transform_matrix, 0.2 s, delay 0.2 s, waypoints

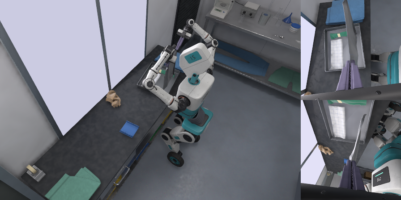R 394 -262 415, 0 68 -74, -99 -11 -10, 2. L 348 -21 402, 18 -35 -92, -97 -24 -10, 2. Base. Camera -290 1231 1639, 33 -53 -78, -81 -58 6
right matrix: 0.149 -0.989 0.002 0.394 -0.728 -0.108 0.677 -0.262 -0.670 -0.102 -0.736 0.415; gripper: 0.002
left matrix: 0.190 -0.965 0.181 0.348 -0.906 -0.243 -0.348 -0.021 0.380 -0.098 -0.920 0.402; gripper: 0.002
base: 0.000 0.000 0.000

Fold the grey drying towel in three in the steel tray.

right matrix: 0.147 -0.989 0.003 0.394 -0.728 -0.107 0.677 -0.262 -0.669 -0.102 -0.736 0.415; gripper: 0.001
left matrix: 0.196 -0.963 0.185 0.348 -0.904 -0.250 -0.348 -0.021 0.381 -0.099 -0.919 0.403
